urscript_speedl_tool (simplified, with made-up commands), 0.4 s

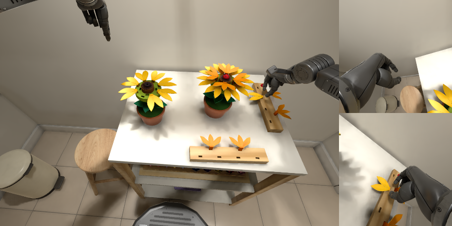R 420 493 497, 0 100 0, 8 0 100, 14, tips 15 27 124, 15 67 126, 7 44 74, -10 40 66, -21 39 59. L -213 265 544, 0 100 0, 27 0 -96, 8, tips 15 -31 125, 16 -63 126, 7 -44 74, -10 -41 66, -21 -39 59. Base. Head 5 49. Camera 1359, 0 79 61, 100 0 0

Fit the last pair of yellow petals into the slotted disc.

right: speedl(in_tool([0.000, -0.001, 0.019, 0.00, 0.00, 0.00]), a=5)
right: rq_move(218)
right: set_thumb([0.000, 0.000, 0.000])
right: set_index([0.000, 0.000, 0.000])
right: set_middle([0.000, 0.000, 0.000])
right: set_ring([0.000, 0.000, 0.000])
right: set_little([0.000, 0.000, 0.000])
left: speedl(in_tool([0.001, 0.001, 0.000, 0.00, 0.00, 0.00]), a=5)
left: rq_move(236)
left: set_thumb([0.000, 0.000, 0.000])
left: set_index([0.000, 0.000, 0.000])
left: set_middle([0.000, 0.000, 0.000])
left: set_ring([0.000, 0.000, 0.000])
left: set_little([0.000, 0.000, 0.000])
set_base([0.000, 0.000, 0.000])
set_head([0.00, 0.00])
